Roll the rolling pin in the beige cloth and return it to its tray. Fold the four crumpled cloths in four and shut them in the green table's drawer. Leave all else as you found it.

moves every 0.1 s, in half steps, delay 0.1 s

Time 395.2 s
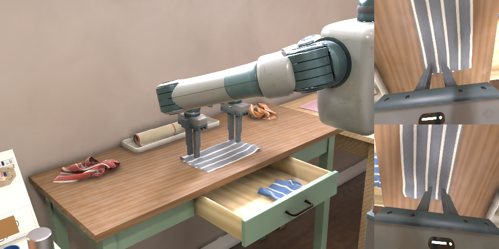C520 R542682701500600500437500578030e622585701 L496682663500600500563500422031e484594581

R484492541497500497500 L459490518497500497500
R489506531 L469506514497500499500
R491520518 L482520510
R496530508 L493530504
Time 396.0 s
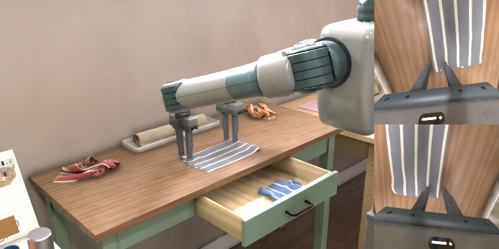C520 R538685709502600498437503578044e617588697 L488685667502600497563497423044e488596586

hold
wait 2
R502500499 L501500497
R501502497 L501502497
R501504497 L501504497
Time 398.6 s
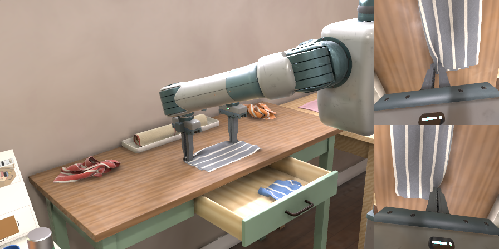C520 R541687705502600498437503578003e620589699 L491687664502600498563497423012e487597583

hold
hold
R503502497
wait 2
R506488494 L504488494
R508472491 L508472491
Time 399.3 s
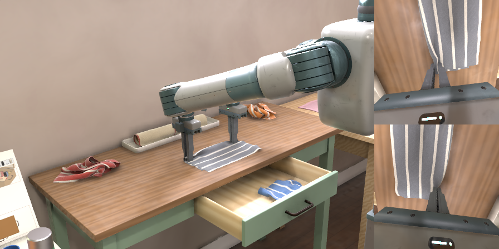C520 R541687705502600498437503578003e620589699 L491687664502600498563497423012e487597583

R512448486501498502500 L512448486501500502500
R517430480 L515428480503500501500
R521420474501500504500 L519420475
R524418471 L522420472503500501500
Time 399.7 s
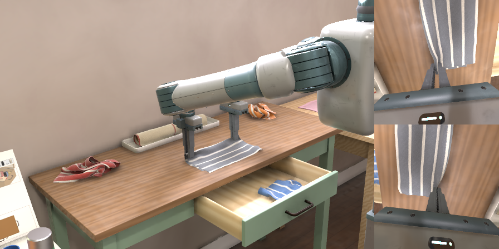C520 R543681703502600498437502577002e623586701 L493681662501600498563498423011e484594580

R527422468503500501500e532456519 L525422469
R529426465e526454517 L527426468501500502500
R533428460e526456515 L532428462
R536428455e528454514 L534428457
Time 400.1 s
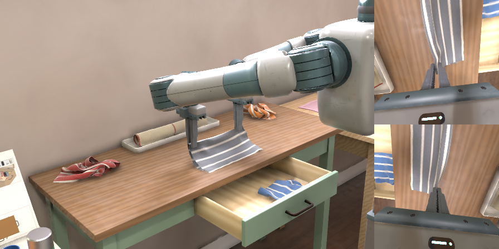C520 R546668699500600500437500578002e629578705 L496668658500600500563500423011e479589575

R541430451 L538430450e479462473
R544436448 L543434446
R547444445 L545444443
R548456440 L548456442
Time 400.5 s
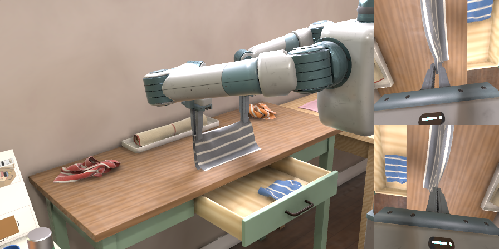C520 R552657692500600500437500577002e634571707 L502657651500600500563500423011e476583570

R550468440 L549468438
R551478437 L551478437
R552484434 L553484432
R553488432 L553488432
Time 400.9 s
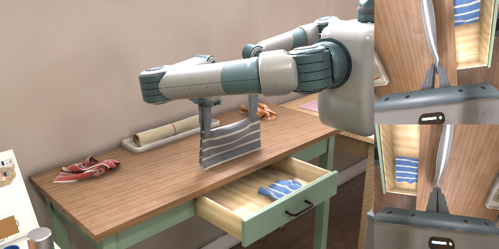C520 R560651682500600500437500577002e639567709 L510651642500600500563500423011e473580565

R548492440e518496505 L548492440
R539494451e511498503 L539496451
R526496470e507494502 L526498470
L513500483
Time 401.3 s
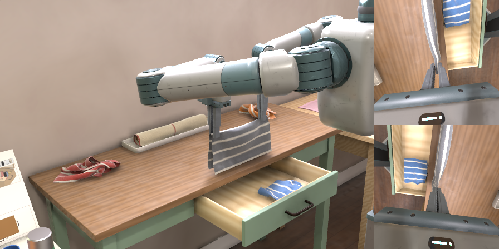C520 R568650673500600500437500577002e643567710 L517650632500600500563500423011e472580560

R506500494
hold
hold
R501498497
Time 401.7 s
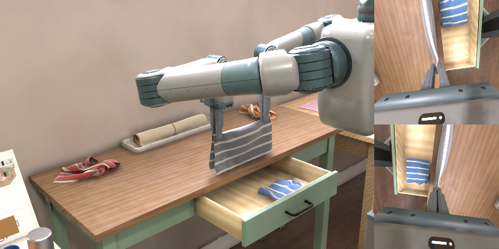C520 R569650671500600500437500577002e643566710 L519650630500600499563499423011e472581560

hold
hold
L502498499
hold
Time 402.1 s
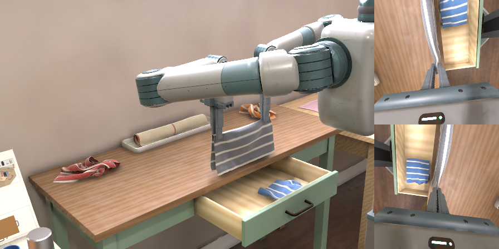C520 R569650671500600500437501577002e643566710 L519650630500600499563500423011e472581560

hold
hold
hold
hold
